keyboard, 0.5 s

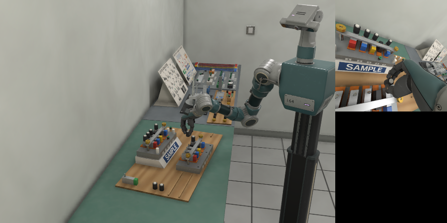R 99 822 1721, 1 100 1, -64 0 77, 14, tips 15 31 124, 24 60 125, 6 61 125, -10 42 57, -22 42 52. Base. Camera 959, 0 38 93, 100 1 0

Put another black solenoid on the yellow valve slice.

> d2 f13 s48 x14 thumb 0 -1 -1 index -1 1 0 middle 0 2 0 ring 0 -1 2
